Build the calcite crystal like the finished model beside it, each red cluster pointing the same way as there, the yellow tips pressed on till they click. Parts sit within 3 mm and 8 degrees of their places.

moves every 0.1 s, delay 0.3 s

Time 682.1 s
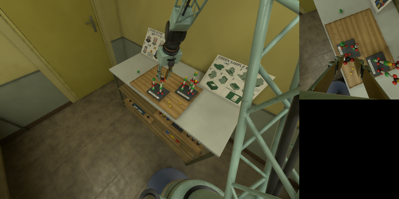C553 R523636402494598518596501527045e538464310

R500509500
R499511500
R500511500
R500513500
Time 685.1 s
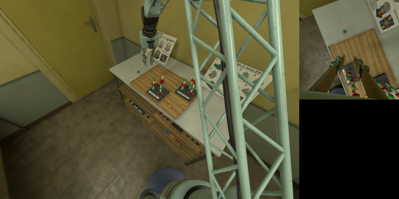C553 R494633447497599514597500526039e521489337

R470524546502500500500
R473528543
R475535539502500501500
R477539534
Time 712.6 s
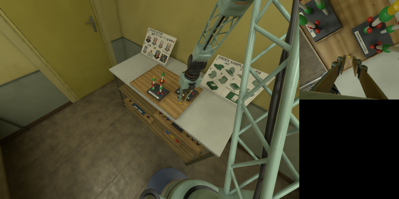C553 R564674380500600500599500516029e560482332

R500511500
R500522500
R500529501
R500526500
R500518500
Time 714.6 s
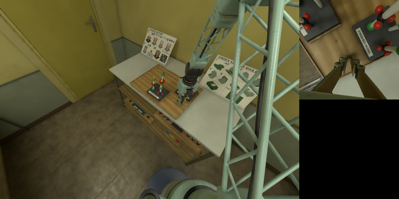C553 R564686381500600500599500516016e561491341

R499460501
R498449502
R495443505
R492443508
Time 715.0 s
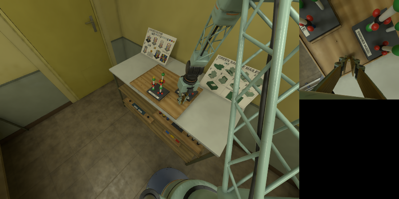C553 R564682381500600500599500516016e560487338

R488444512
R485446516
R480450522
R475455527
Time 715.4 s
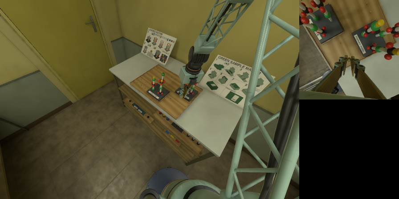C553 R562660383500600501599499516016e558473323

R469462532
R465469536
R462479540
R460486542
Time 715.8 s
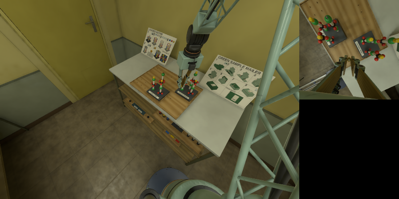C553 R555639391501600500599499516016e552465313

R460493542
R462498540
R467502534
R474505526
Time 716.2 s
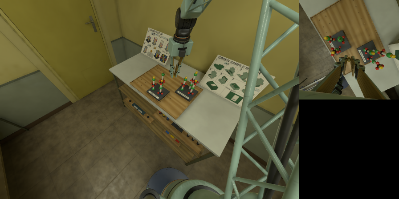C553 R540629406501600499599499516016e544468317

R484507516
R493508508
R498505502
R500502500
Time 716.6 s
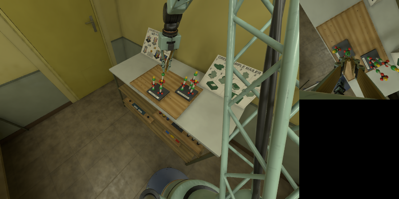C553 R526629421501600498599499516016e537477327

hold
hold
R500504500
R500508500
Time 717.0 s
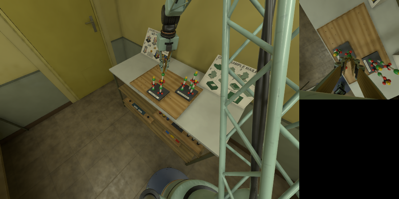C553 R525630422500600500599500516016e537477327

R500510500
R500509500
R500507500
R500505500501500500510
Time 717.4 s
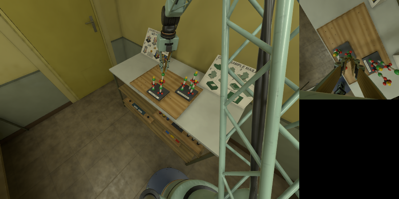C553 R525632422500600500599500516016e537478328

R500502500
hold
hold
hold
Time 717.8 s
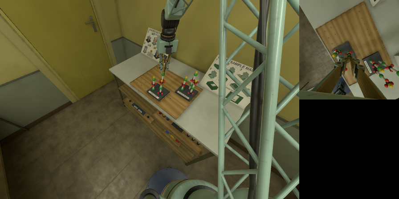C553 R525635422500600500599500516016e536479329

R500493500
R500487500500500500474
R500488500
hold
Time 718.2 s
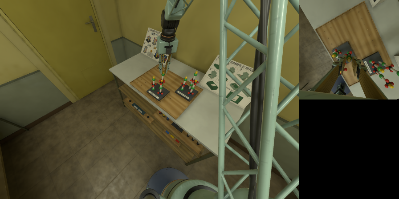C553 R525635422500600500599500516026e536478329

hold
hold
hold
hold
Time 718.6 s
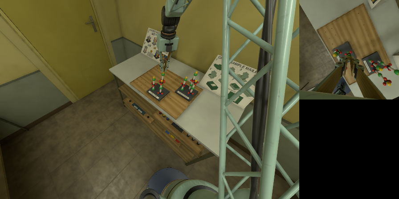C553 R525631422500600501599500516004e537477327

R500503500
R500507500
R500509500
R500509500
R500510500
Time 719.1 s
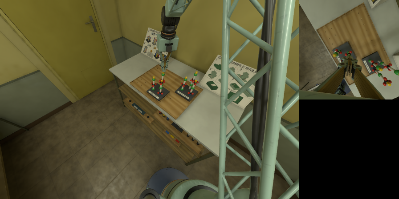C553 R525632422500600500599500516000e537477327

R500511500
R500512500
hold
hold
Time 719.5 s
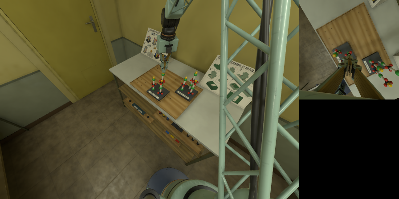C553 R525633422500600501599500516000e537478328

R500501500
R500489499499500500540
R500470493499500500540
R501456484500500500540
R503458470500500500540
R505470458500500500540
R505482453499500500540
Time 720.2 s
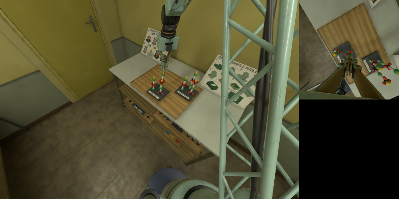C553 R525626420500600500599500516010e537472321

R505488452499500500535
R504493461
R503495470
R502497481
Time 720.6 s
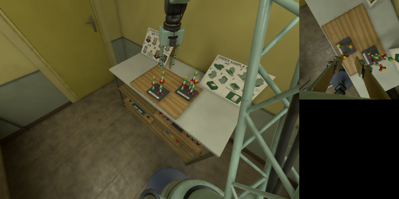C553 R527615406500600502599500516060e539463309

R501499490
R501500496
hold
hold
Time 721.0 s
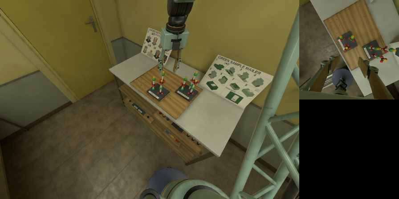C553 R528612393500600502599500516080e540456298

hold
hold
hold
hold
